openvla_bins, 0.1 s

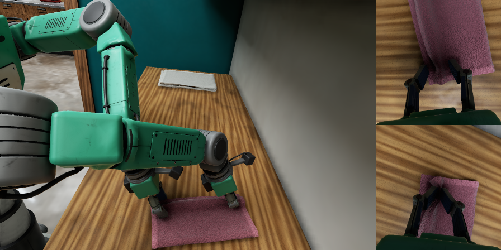R 124 208 585, 39 74 55, 12 55 -83, 7. L -68 210 564, 29 78 56, 12 55 -83, 42. Base. Camera 506, 10 -84 -54

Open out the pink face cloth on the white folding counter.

128 128 128 128 128 128 16 128 129 126 128 128 128 72 128 128 128
